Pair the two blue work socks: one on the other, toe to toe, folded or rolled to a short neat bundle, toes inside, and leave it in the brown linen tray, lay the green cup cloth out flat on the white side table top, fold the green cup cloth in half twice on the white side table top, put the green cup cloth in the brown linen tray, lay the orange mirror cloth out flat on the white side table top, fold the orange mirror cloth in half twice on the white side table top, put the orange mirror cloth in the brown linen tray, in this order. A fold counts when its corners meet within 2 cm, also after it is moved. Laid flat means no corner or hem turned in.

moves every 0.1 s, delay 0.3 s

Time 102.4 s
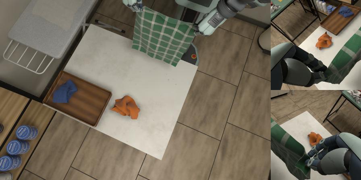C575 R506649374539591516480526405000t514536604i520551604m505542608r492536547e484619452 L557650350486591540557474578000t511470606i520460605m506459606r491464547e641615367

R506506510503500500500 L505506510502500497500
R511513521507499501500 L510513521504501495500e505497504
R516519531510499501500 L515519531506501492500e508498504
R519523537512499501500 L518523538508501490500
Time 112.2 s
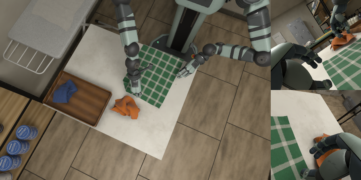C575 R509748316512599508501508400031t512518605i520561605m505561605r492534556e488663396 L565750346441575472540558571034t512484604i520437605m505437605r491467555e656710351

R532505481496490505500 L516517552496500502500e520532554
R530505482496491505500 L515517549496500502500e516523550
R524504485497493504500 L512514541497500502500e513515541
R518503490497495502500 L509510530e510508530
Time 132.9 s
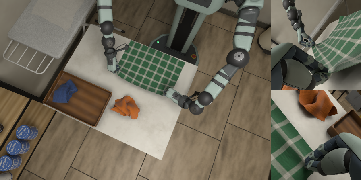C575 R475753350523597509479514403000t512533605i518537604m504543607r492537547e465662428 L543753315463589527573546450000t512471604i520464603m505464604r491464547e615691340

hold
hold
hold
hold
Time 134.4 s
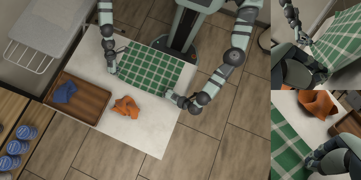C575 R473758347523597507479512403000t512533605i518537604m504543607r492537547e466666424 L543758312467592523576540449000t512471604i520464603m505464604r491464547e607694342

L502500501499500499500e491507507
Le497504503
L502499502
hold
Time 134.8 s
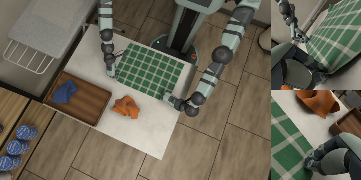C575 R472762344522597506479511403000t512533605i518537604m504543607r492537547e467668422 L541762310472594520578534447000t512471604i520464603m505464604r491464547e600699347

R501500501
hold
Rt503522490i498492496m499486492 L502498503t503482493i497505497m499507495
R502500503t502512495i501500500m500495496r500499503 L500498504t502490496i499498500m500498498r500501503e504497497
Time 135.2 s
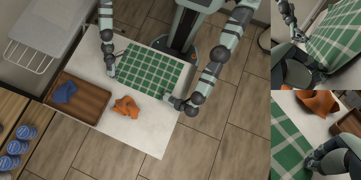C575 R472762344522597506479511403000t512533605i518537604m504543607r492537547e467668422 L541762310472594520578534447000t512471604i520464603m505464604r491464547e600699347

R502500505t500497498i502511501m500507498r500499504 L499497504t501501500i501487502m501486501r500503506
R502499505t500490499i502516501m500513499r500497506 L499497504t501507501i501483502m500485501r500501505
R502499504t500488500i500516501m500512499r500498506 L500497505t500509502i500482501m500483501r500501505
R501498504 L500497505t500506501i500490500m500490500r500500504
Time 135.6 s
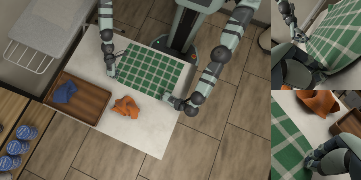C575 R472762345522597506479511403000t513534604i520541605m505545606r492536549e467668422 L541762310472594520578534447000t513469603i520459605m505459604r492465550e601698346

R501498503t500496500i500504500m500505499 L500497504m500495500
R502499502t500499500m500501500 Lr500500501
R502499502m500499500 L501498504i500501500m500501500
Rm500501500
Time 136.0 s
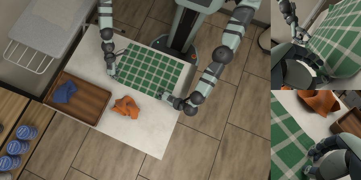C575 R472762346522597506479510403021t513523604i520556605m505557605r492534555e466668423 L540761311472594520578534447021t513477604i520444605m505444605r492466555e602697346

Rt500505500i499498500m500499500
Rt501510498i499496499m500497499r500500498 L502498502
Rt501515496i499494498m500494498
Rt501510497i500495499r500500497
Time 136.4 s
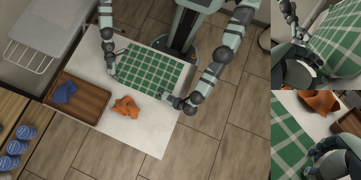C575 R473762347522597506479511403021t513523604i520556605m505558605r492534555e466668424 L540761311472594520578534447020t513477604i520445605m505445605r492466556e602696345

Rt500502500i500499500m500498500
R500499500t499497502m500501501r500500498 L503498502t500502500i500497500m500497500
R494496495t499493502i500503501m500503501r500500499 L509495497499500500500t500505500i500494500m500494500
R488490491t499488502i500507501m500506501r500500502e502503495 L515490492498500501500t500505500
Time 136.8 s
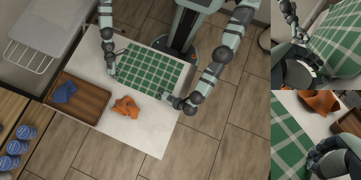C575 R473762347522597506479511403003t514535601i519550604m505552603r492534552e466668424 L539761311472594520578534447020t513477604i520445605m505445605r492466556e601696345

R489478491t499486501i501510501m500507501r500500504 L515478492496499501500
R493467495t500489501m500506501 L511467497493500501500
R498465498 L507464501492501501500
R499472500 L505471503493500501500
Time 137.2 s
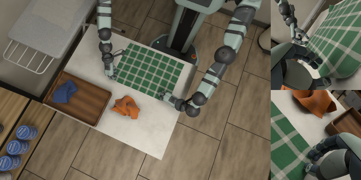C575 R468758344522597506479511403021t513524604i520557605m505558605r492534554e466667423 L543757308472594517578533447030t513482604i520439605m505439605r492466556e607692342

R500486500 L502485503
R500495500
hold
hold
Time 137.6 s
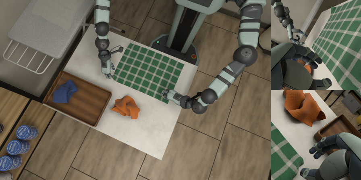C575 R468747343522597506479510403030t513518604i520561605m505561605r492534555e466661425 L545746308470595508577529444031t513482604i520439605m505439605r492466556e619681337

hold
hold
hold
L501499502
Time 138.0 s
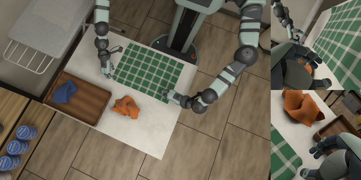C575 R467747343522597506479511403031t513518604i520561605m505561605r492534556e466661425 L545746307471595508577529444031t513482604i520439605m505439605r492466556e618681337

hold
hold
hold
R502505500495500503500 L499498512500499499500
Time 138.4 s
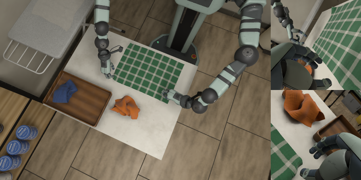C575 R467747343522597506479511403031t513518604i520561605m505561605r492534556e466661425 L545746308471595508577529444031t513482604i520439605m505439605r492466556e619681337

R503512500490500506500 L496497524499499498500e513501498
R503517500487500508500 L494495534499498496500
R503519499486500509500 L493494538499497495500
R502519499488501508500 L493494538499497496500
R502517499491501506500 L494496536499498496500
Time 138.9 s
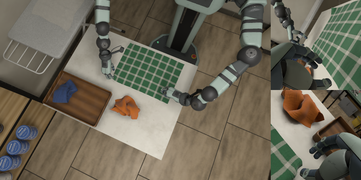C575 R468750342517599497479500402031t513518604i520561605m505561605r492534556e465665428 L543746314473596507579527444031t513482604i520439605m505439605r492466556e624681336

R501513498495500503500 L494497534500498496500
R500511498498500501500 L494498532500498496500
R498508496 L495499530500498497500e501505501
R497505495 L496500528500498497500e499506501
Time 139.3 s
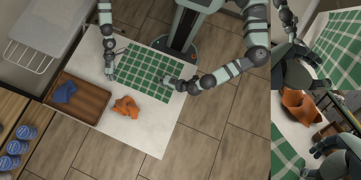C575 R468758341507598482479483404031t513518604i520561605m505561605r492534556e464671429 L540744329479598505582520447031t513482604i520439605m505439605r492466556e630681336

R497495495 L496500527499498497500e496505500
R499486496 L495500529499498497500
R501476498500498500500 L493502535499497496500
R505471499500495501500 L492502539500497495500
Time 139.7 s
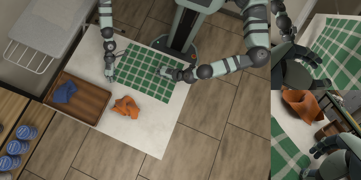C575 R467761339506598481479483404031t513518604i520561605m505561605r492534556e464672427 L538744341484599504585516450031t513482604i520439605m505439605r492466556e630682336

R511476498501490501500 L494502535500498496500
R517485496502485501500 L496502527499498497500
R520492494503482501500 L498502519
R521495494503482501500 L498501513500499498500
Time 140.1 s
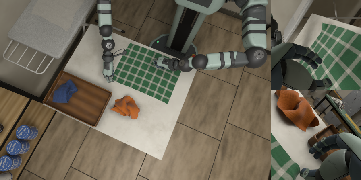C575 R467752338507598481484483403031t513518604i520561605m505561605r492534556e464666428 L535745355490599502588510453031t513482604i520439605m505439605r492466556e626683337

R521497495502482501500 L499500511
R520498495502482502500e506502486 L499500511500499499500
R520498495502481502500 L499500512500499499500e495504501
R521498495502481502500 L499501511e494504501
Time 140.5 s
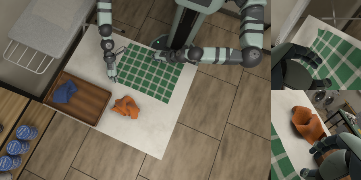C575 R475749335509599487509487401031t513518604i520561605m505561605r492534556e466664424 L533746362493600502589507455031t513482604i520439605m505439605r492466556e622683337

R521498495501482502500 L499501510500499499500e494502501
R521497494501482502500 L499500510499499499500e493500501
R521498495501482502500 L499500511499499499500e491503502
R521498495501482502500 L499500511500500498500
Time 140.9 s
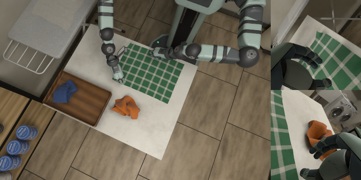C575 R483749333509599493536490407031t513518604i520561605m505561605r492534556e469664418 L532746367494600502590506456031t513482604i520439605m505439605r492466556e620684337

R520498495501482503500 L499500511
R521499496501481503500 L499501511500499499500
R521498496501481502500 L500501511
R521498495501482502500 L499501511499499499500
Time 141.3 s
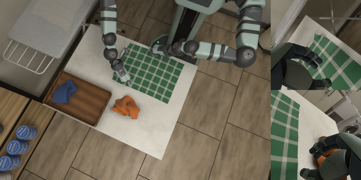C575 R492748331507600496559493420031t513518604i520561605m505561605r492534556e474663410 L531746371497600501590503457031t513482604i520439605m505439605r492466556e617684338

R521498495500482503500 L499501511500499498500
R521498496500482503500 L499500510
R519498496500483503500 L499500510500499499500
R517498496500485502500 L499500509
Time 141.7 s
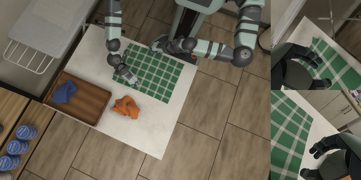C575 R500748329504600499578496438031t513518604i520561605m505561605r492534556e481663403 L531747376498600500591502458031t513482604i520439605m505439605r492466556e614685339

R511499498500491501500 L500500506
hold
hold
R501499502500500500500 L500499501
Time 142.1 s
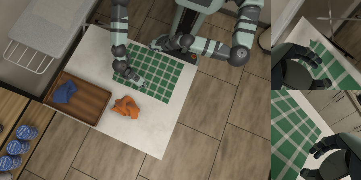C575 R507747327501600500591499458031t513518604i520561605m505561605r492534556e487664397 L530748379500600500591500459031t513482604i520439605m505439605r492466556e612685339

hold
hold
L501499499
hold
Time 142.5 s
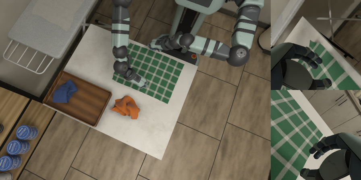C575 R507747327500600500591500459031t513518604i520561605m505561605r492534556e487664397 L530748379500600501591500459031t513482604i520439605m505439605r492466556e611685339

hold
L500500500
hold
hold
L490502503501504503500
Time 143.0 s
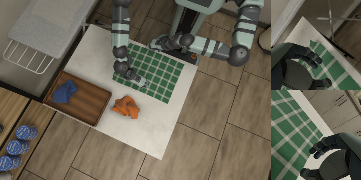C575 R507747327500600500591500459031t513518604i520561605m505561605r492534556e487664397 L530748379500600501591500459031t513482604i520439605m505439605r492466556e611685339

L479504505503508507500
L469506507505511509500
L464508507506512511500e482519510
L461508507507513512500e478519513
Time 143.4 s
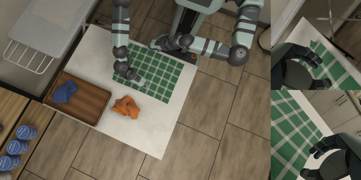C575 R507747327500600500591500459031t513518604i520561605m505561605r492534556e487664397 L527748379497600502589503455031t513482604i520439605m505439605r492466556e609686340

L462509507508513512500e473517516
L462509507508513511500e467513520
R501499501 L463510509508512510500e462513525
L470513511506509507500
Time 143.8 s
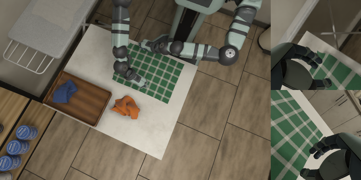C575 R507747327500600500591500459031t513518604i520561605m505561605r492534556e487664397 L511752382483598513578521441031t513482604i520439605m505439605r492466556e600693345

L480517514504505504500
L488515515
L494510516
L496505515
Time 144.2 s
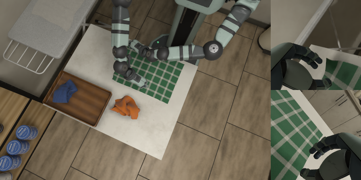C575 R507747327500600500591500459031t513518604i520561605m505561605r492534556e487664397 L496757387475593526565536433031t513482604i520439605m505439605r492466556e587698355

L496502515
L495500513
L496500512
L497500511
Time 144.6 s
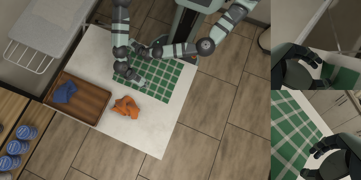C575 R507747327500600500591500459031t513518604i520561605m505561605r492534556e487664397 L493761393475593527564537433031t513482604i520439605m505439605r492466556e583700359

L497500511
L497499510
L497499510
L499499507
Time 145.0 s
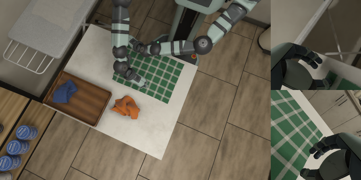C575 R507747327500600500591500459031t513518604i520561605m505561605r492534556e487664397 L490761398475593527564537433031t513482604i520439605m505439605r492466556e581701362

hold
hold
hold
hold
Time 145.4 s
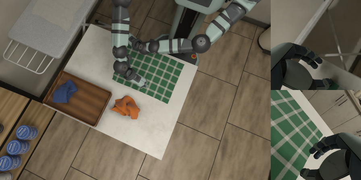C575 R507747327500600500591500459031t513518604i520561605m505561605r492534556e487664397 L489762401475593527564537433031t513482604i520439605m505439605r492466556e580701363

hold
L502499500
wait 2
L502499501
hold
L501498501
L501489501
L502479501
L507472499499499499500e508491488
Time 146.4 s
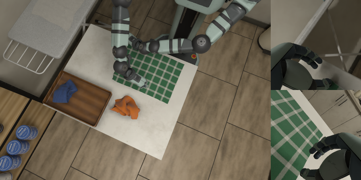C575 R507747327500600500591500459031t513518604i520561605m505561605r492534556e487664397 L489761401475593527564537433031t513482604i520439605m505439605r492466556e580701363

L514471495497497498500e514489482
L526478488495493495500
L537488482493490493500
L542495479493489492500
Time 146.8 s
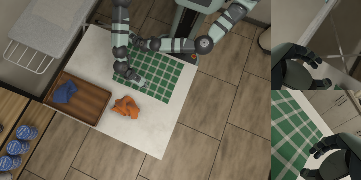C575 R507747327501600500591499459031t513518604i520561605m505561605r492534556e487664397 L491751400475594525566535434031t513482604i520439605m505439605r492466556e583697357

L543497478493489491500e533491478
L543498478494489490500e530491482
L543498478494489490500e529489484
L540498479494490490500e526488487
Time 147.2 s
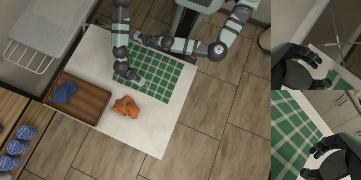C575 R507747327500600500591500459031t513518604i520561605m505561605r492534556e487664397 L508748391483598512579521442031t513482604i520439605m505439605r492466556e597692346

L537498481495490491500
L528499486497493493500
L520500490498495495500
L510499495
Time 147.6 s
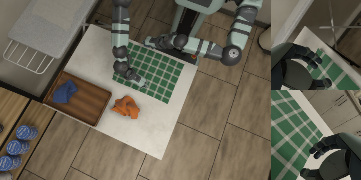C575 R507747327500600500591500459031t513518604i520561605m505561605r492534556e487664397 L525748382495600502589505455031t513482604i520439605m505439605r492466556e608688341

L504499499
hold
hold
hold
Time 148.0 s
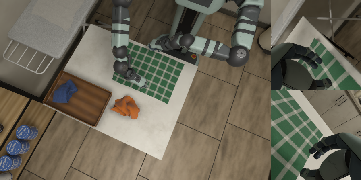C575 R507747327500600500591500459031t513518604i520561605m505561605r492534556e487664397 L530747379500600500591500459031t513482604i520439605m505439605r492466556e612686339

hold
L500500501
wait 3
R501510498 L503511501
R501522496 L505522501
R501529495499500499500 L506528499
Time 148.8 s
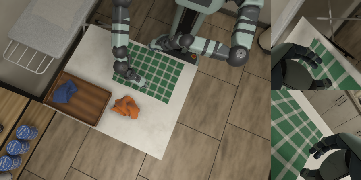C575 R507747327500600500591500459031t513518604i520561605m505561605r492534556e487664397 L530748379500600501591500459031t513482604i520439605m505439605r492466556e612686339

R501528494 L505527499500500501500e507520503
R501522497 L504521500
R501514500 L503515501
R501510501 L501511501
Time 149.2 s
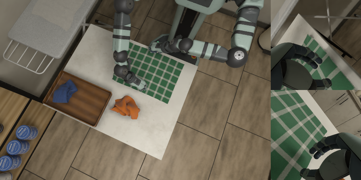C575 R507758324502600499591498459031t513518604i520561605m505561605r492534556e490674394 L531758379500600501591501458031t513482604i520439605m505439605r492466556e614692340

R501509501 L501509501
R501506501 L501506501
Rt499500500
R500505502
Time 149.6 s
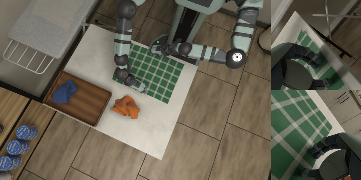C575 R507763323501600499591498459031t513517604i520561605m505561605r492534556e491679393 L532764379499600501591501458031t513482604i520439605m505439605r492466556e614696341

R500505502
hold
L500503500
hold
L501504500
hold
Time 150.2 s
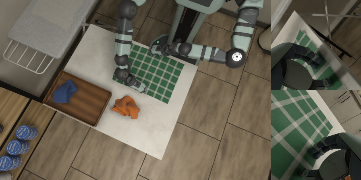C575 R507763323501600499591499459031t513517604i520561605m505561605r492534556e492679393 L532764379499600500591501458031t512482604i520439605m505439605r492466556e614696341

Rt498501501m500501500
hold
Lt500500501
L501504500499500499500
R500505502501500500500t498500500 L501504499499500498500
L501504499499500498500
hold
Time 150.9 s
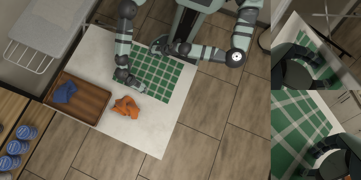C575 R507763324501600499591499459031t513518605i520561605m505562605r492534556e492679393 L532764379499600500591501458032t512483604i520439605m505439605r492466556e613696341

R500504501500501500500m500499500
hold
Rt498500499
Rt499503499i500499500m500498500 Lt500497500i500501501m500501501
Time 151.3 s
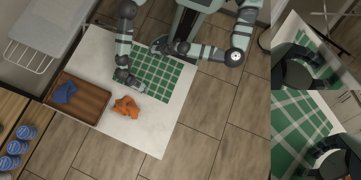C575 R507763324500600500591500459031t513518605i520561605m505562605r492534556e492679393 L532764379501600499591498458031t513483605i520439605m505439605r492466556e612695341

R500504502500500500500t500506500i500495500m500495500 Lt500494499i500504500m500504500
R500504502501500501500t500504500 Lt500493499i500505500
Rt500504500i500495500m500495500 L501504500500500499500i499506500m500505500
R501504502t500505500i500495500m500495500 L502504500t500496500i499505500m500504500
Ri500495500 Lt500497500i500506500m500504500
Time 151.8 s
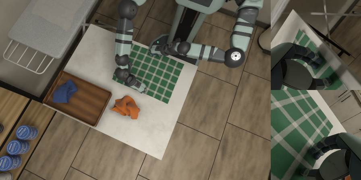C575 R507763323499600499591500458025t512520605i520558605m505557605r492534556e492678393 L532764379501600499591499458025t513479604i520441605m505441605r492466556e612695341

Rt500505500i500495500m500496500 Lt500497500i500506500m500505500
Rt500505500i500495500m500495500 Lt500497500i500506500m500505500
Rt500506500i500495500 Lt500496500i500506500m500505500
Rt501506500i499495500m500495500 Lt500496500i500506500m500505500
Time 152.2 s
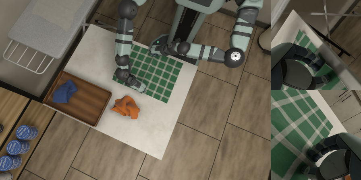C575 R507763323499600500591501458017t512523605i520553605m505553605r492534556e492678392 L531764379501600499591499458016t513475604i520446606m505446605r492466556e612695341

Rt501507499i499495500m500495500 Lt500496500i500506500m500505500
Rt501507499i500495500m500495500 Lt500496500i500506500m500505500
Rt500507499i500495500m500495500 Lt500496500i500506499m500505500
Rt500505500i500495499m500495500 Lt500495500i500507498m500505500
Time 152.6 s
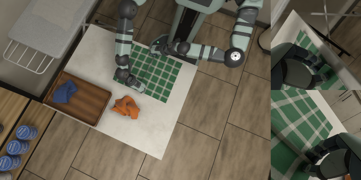C575 R507763324499600500591501458007t512528605i520547606m505547605r492534556e492678392 L531764379501600499591499458006t513471604i520453606m505453605r492466556e612695341

Rt500506500i500495499m500495500 Lt500495500m500505500
Rt500502499 Lt500498500m500506500
Rt501511496i498494498m499495497r500500499 Lt500493498i498503499m499504498
Rt502521492i496490496m499491495r500500497 Lt501483494i497507498m499507496r500500498
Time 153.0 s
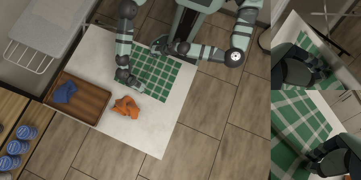C575 R507763323499600500591501458000t513531606i521542606m506542606r492534556e492678392 L532764379501600499591499458000t513469605i521458605m506457606r492466556e612695341

Rt503527489i496489495m498489494 Lt502476490i496510496m498510494
R500504502i496489495 Lt503475489i496510495m499511493r500500497
Rm497489494r500500498 Lm497512493
Rr500500498 Lt502475489r500500498
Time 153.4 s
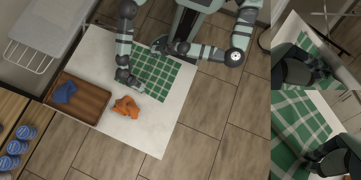C575 R507763323499600500591501458000t513531605i520541605m507542605r492534553e492678392 L532764379501600499591498458000t513468605i521460605m507458606r492466554e612695341

Rm497488494r500500498 Lr500500498
Rr500500498 Lr500500498
Rr500500498 Lm498512494r500500498
Rr500500498 Lr500500498
